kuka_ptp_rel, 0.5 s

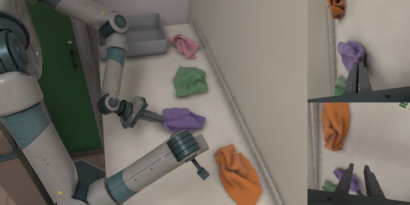R joints 7 29 8 110 52 -99 -86, 532 -353 150, 28 37 -88, -95 -5 -32, 30. L joints 55 1 -122 95 -2 -91 38, 522 -86 47, 81 -7 -58, -58 -10 -81, 4. Torso joints 937. Base. Camera 258 -855 1029, 20 65 -73, 95 -30 -1

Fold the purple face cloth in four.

L: PTP_REL {A1 -0.55, A2 0.16, A3 0.08, A4 -0.23, A5 -0.24, A6 0.45, A7 0.17}
L: GRIP(0.0)
